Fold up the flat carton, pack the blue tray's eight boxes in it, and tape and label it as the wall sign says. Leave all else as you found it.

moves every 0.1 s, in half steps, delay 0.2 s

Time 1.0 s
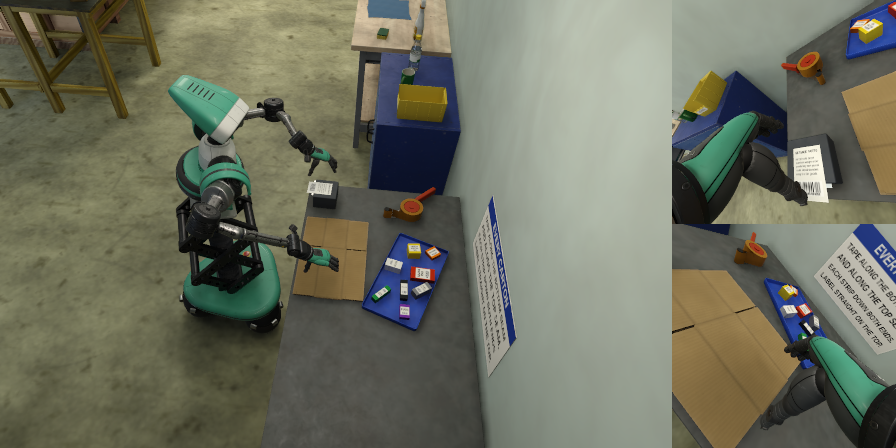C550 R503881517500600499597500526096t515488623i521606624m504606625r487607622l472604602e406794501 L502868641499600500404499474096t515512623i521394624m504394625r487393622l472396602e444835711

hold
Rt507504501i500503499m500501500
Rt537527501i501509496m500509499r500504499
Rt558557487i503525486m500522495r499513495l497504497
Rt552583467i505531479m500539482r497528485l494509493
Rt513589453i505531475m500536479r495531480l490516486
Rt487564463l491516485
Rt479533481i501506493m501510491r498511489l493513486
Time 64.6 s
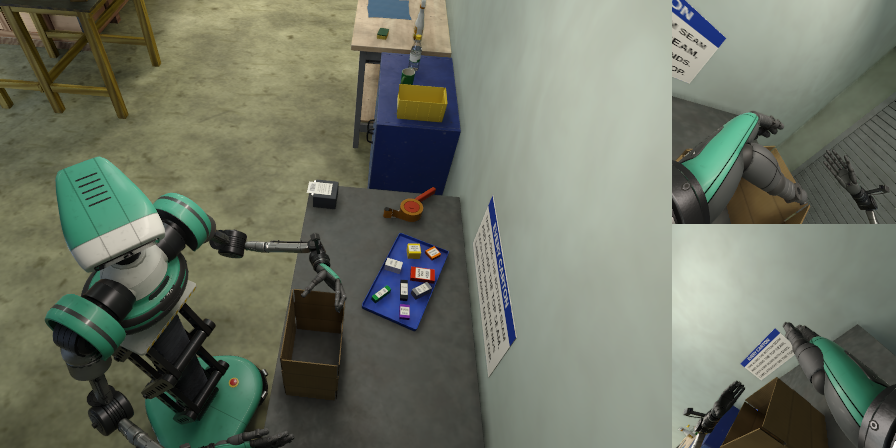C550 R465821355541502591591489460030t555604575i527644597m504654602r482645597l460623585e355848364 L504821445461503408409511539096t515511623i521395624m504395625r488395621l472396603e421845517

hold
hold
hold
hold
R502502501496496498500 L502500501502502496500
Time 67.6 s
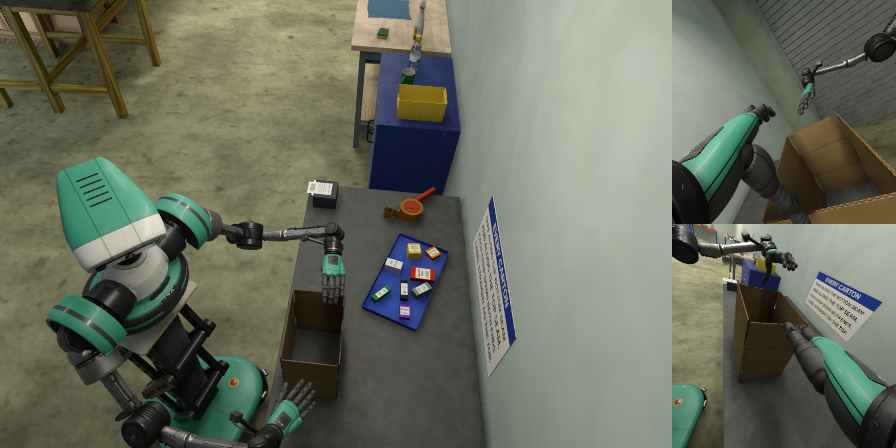C550 R478846366488594531563483576030t555604575i527644597m504654602r482645597l460623585e392823348 L507832454492580441500559581096t515536607i521370607m504370609r487369604l470376585e438834519

R508522516469476491500 L498556499
R509520515467476491500 L498542499
R509520515469478491500 L500522500
R509518515471478492500
R506514511479484493500
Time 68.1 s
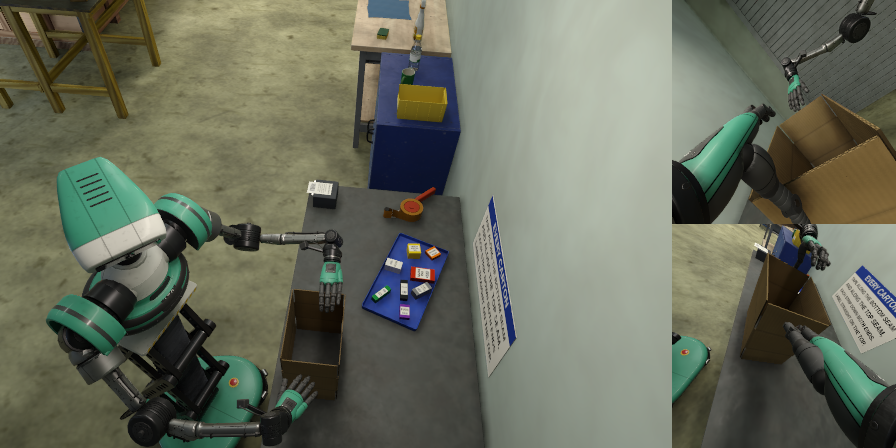C550 R480852368492600501545503589030t555604575i527644597m504654602r482645597l460623585e396820350 L507844455496582443506558582096t515536607i521370607m504370609r487369604l470376585e435836518

R503510508486490496500
R501504503493496497500
R500500500498498499500
hold
hold
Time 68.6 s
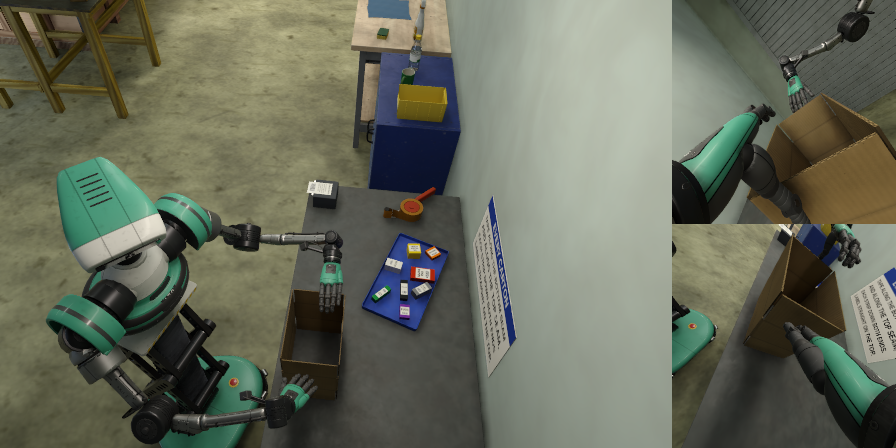C550 R481854369495599489537512592030t555604575i527644597m504654602r482645597l460623585e397820351 L507843455496582443506558582096t515536607i521370607m504370609r487369604l470376585e435836518

R499500508 L499498497
R496500516500502500500 L500498494
R493502527500504500500 L500498485500502500500
R492502534500504500500 L500498480500504500500
R496500540 L500498474
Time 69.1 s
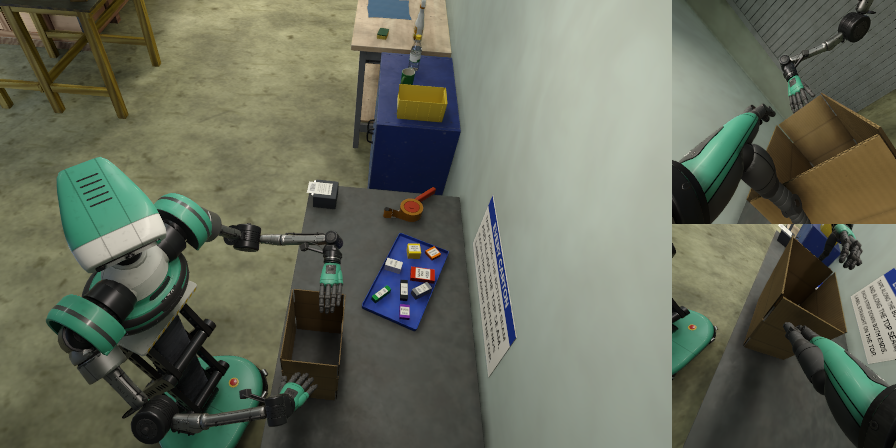C550 R480854373495599489539512591030t555604575i527644597m504654602r482645597l460623585e396821351 L507843453495582443506558581096t515536607i521370607m504370609r487369604l470376585e436836517

R499498539500502500500 L500500470
R502500531 L498500473
R502500522 L498498480
R501500513m502502498 L496498488t500500499
hold
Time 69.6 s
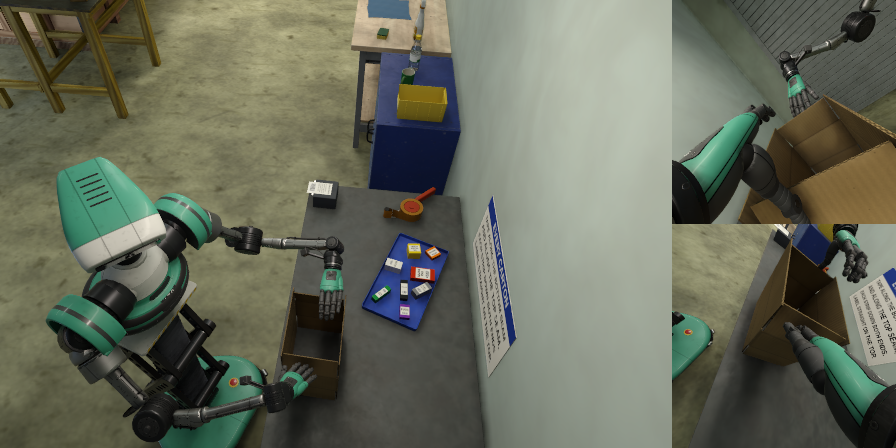C550 R480854380495599489541512591029t555604575i527644597m502651604r482645597l460623585e396823353 L507843447495582443507557582096t515536606i521370607m504370609r487369604l470376585e437836514

Rm503502497
hold
R500500504m504503497 Lt499499501
R501502509m504504495 L499500493
R501504513m504504494 L499502487
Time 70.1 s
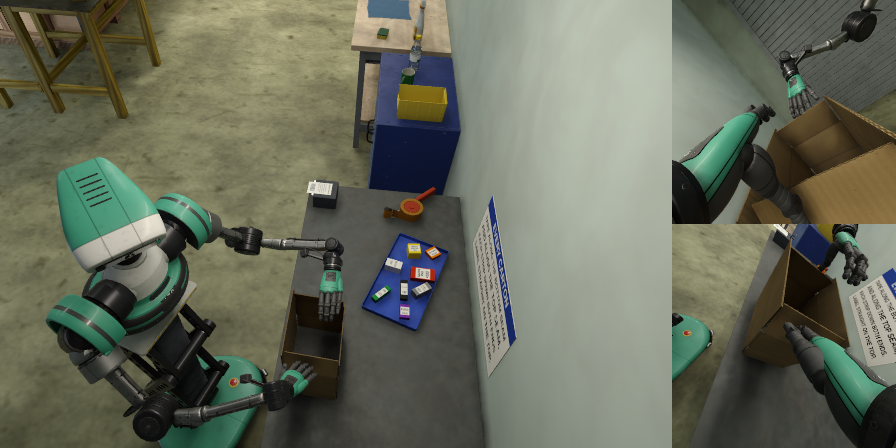C550 R481854380495599490541511591029t555604575i527644597m503651605r482645597l460623585e396823354 L507843447495582443507557582096t515537605i521370607m504370609r487369604l470376585e437837514

R502506522m504502497 L498506480t500499501
R502510531m504505494 L496508472
R502516536m504506493 L496514468t500499501
R502522538m505506492 L495518465
R502524538m505506491 L495522465
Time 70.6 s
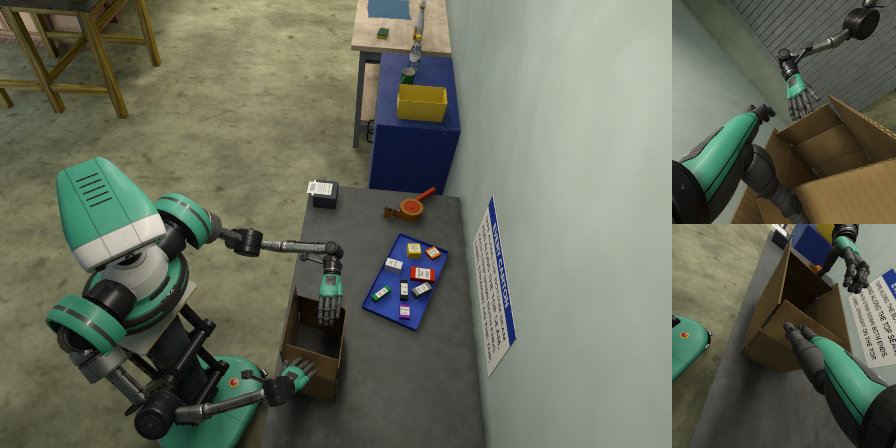C550 R481856386495599490542511590028t555604575i527644597m502650606r482645597l460623585e396824355 L506846442495582443507557582096t515537605i521370607m504370609r487369604l470376585e437837512

R501530535 L496528468t499498502
R501536533m508508489 L497534471t499497503
R502540531m508507490 L498540473
R502544531 L499544476496502500500t498496504
R501550529m511509489 L498550478496502500500
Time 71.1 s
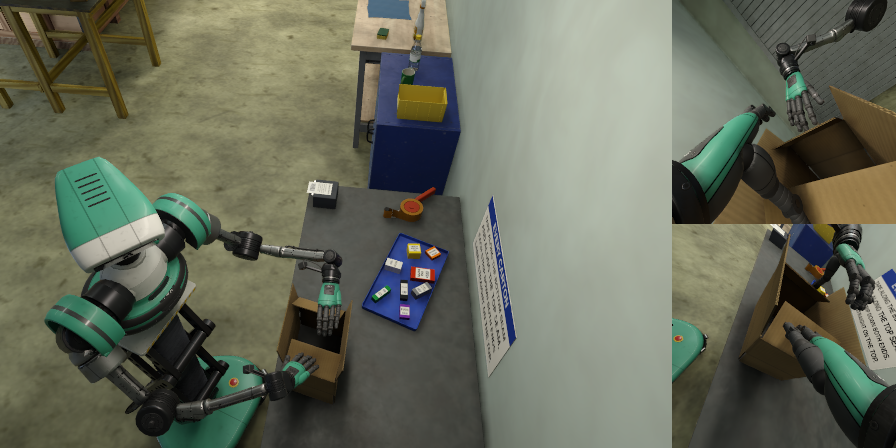C550 R482861390498600492544508590028t555604575i527644597m498650602r482645597l460623585e396827358 L506850437496584446507554584096t515538604i521370607m504370609r487369604l470376585e437838509

R503548525m512507493 L498554480501502503500
R504544521m513504497 L500558478507502503500t501496505
R505536519m514501502 L501562477514502504500t503496505
Rm514498505 L499564476518502503500t504495506
R501524513i501498502m515497506 L498562478520502504500
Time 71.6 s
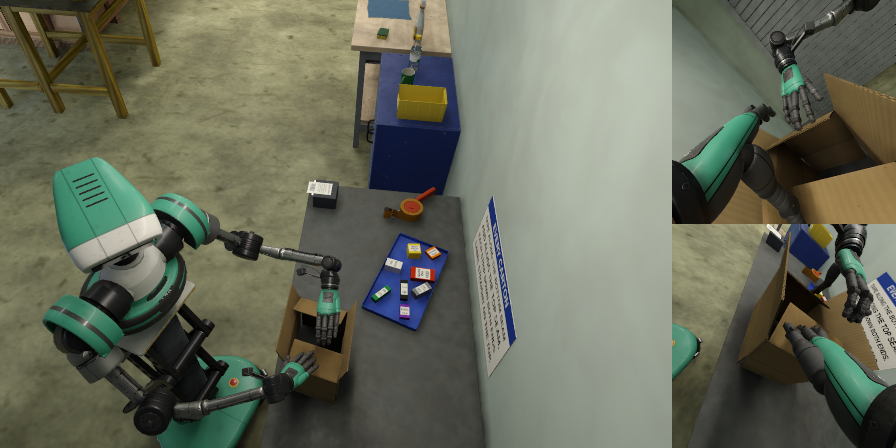C550 R482865392500600496544504590034t555604575i526645595m498662588r482645597l460623585e394829359 L506855435499592460509540591096t512537604i521370607m504370609r487369604l470376585e439837509

R498516506i501498503m515496507 L498560480516502504500t505495506
R491500481i501497503m516495508 L497554481507502505500
R484482454i500497504m517493510 L496548483500502504500t503494506
R477464430m515492510 L497544486494502504500t499494506
R473450419491498505500i499501499m502492511 L496542488491502505500t498494506
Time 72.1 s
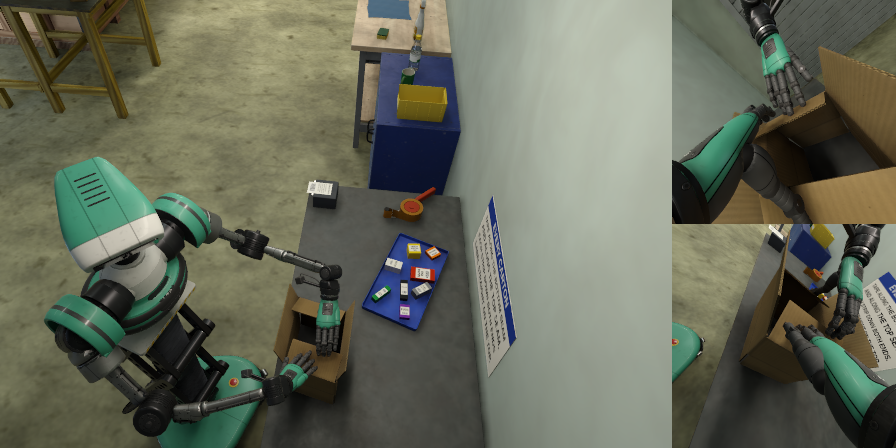C550 R479864388497600493542508590032t555604575i527643598m512660593r483645597l460623585e393828357 L506861434500599485508515599096t519538604i521370607m504370609r487369604l470376585e444833507

R456450438496508505500m493496506 L495544487494502504500t497493506
R440454468498518504500m491498503 L493550486500502504500t496493506
R421460502499526502500m491501498 L495552487505502504500
R411464521499532502500m494503497 L495554487506502502500t497493507
R405468530499534502500 L494554489506500502500
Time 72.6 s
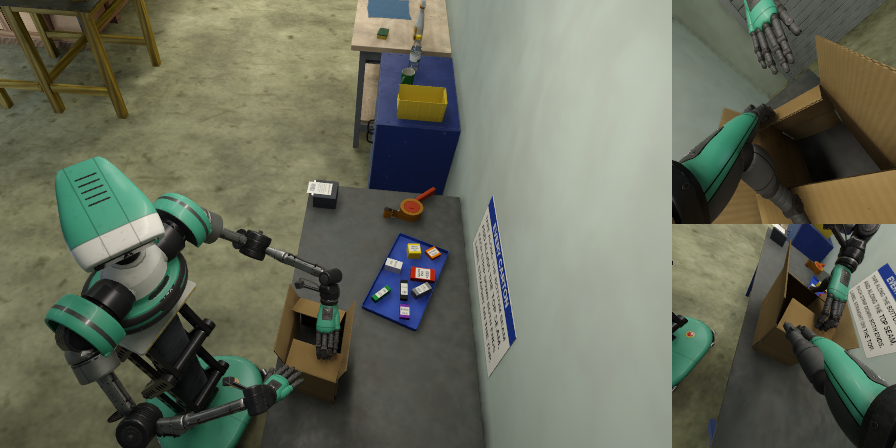C550 R465851377495599490551511585028t555604575i526643597m508651605r482645597l460623585e382829346 L506863433501600496509504600096t515538604i521370606m504368607r488369604l470376585e446832505

R408468533501536503500 L494554489507500505500m501502503
R422478541503536503500m500502498 L494554489t499493506i500502502m501503504r500502501
R438490554503534503500 L494554489506502507500r500502502
R458504574501532503500 Lt500493506m501504505
R476516590501530503500 Li500503502r500502502
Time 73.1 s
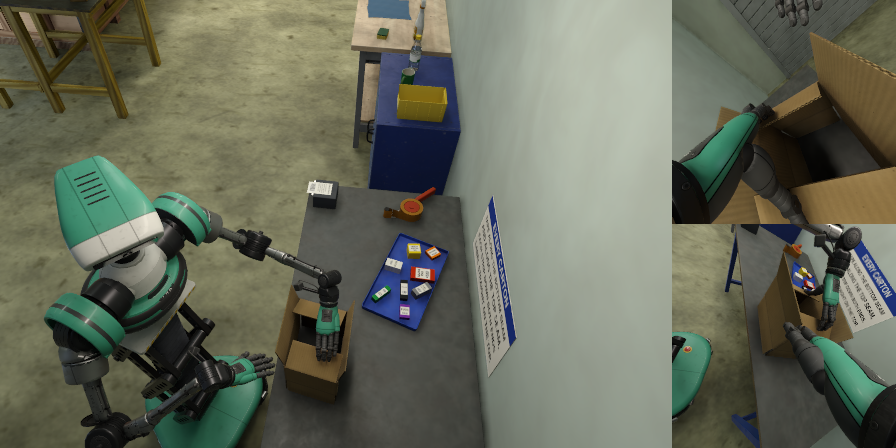C550 R441844390492599492576511564030t555604575i526644597m504654601r482645597l460623585e365834343 L506863433503600497508503600096t514538605i521369606m504368605r487368603l470376585e446832505

R487522594503528503500 Li501503502m501504505
R491522589504526502500 Lt501493507i501503503m501505506r500503502
R495516565502520501500
R498512540502512501500 L494554489508502506500
R505508515502506501500 Lt501492507i500503503m501506506r500502502
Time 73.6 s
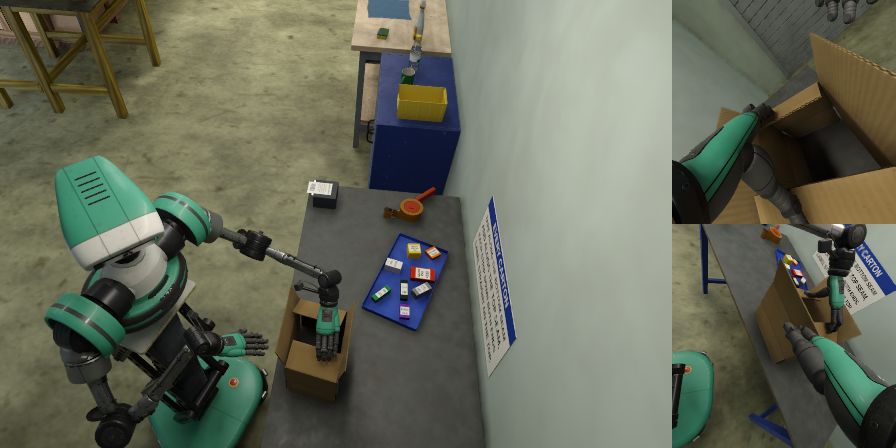C550 R436848411490599494588512546030t555604575i526644597m504654602r482645597l460623585e367841353 L506863433503600496508503600096t514538605i521369606m504368607r488369604l470376585e446832505

hold
Li500504503
Lm501507506r500502502
R508502492
hold
R510502491
R514504488 Li500504502m501507506
R514504486 Lt500491507
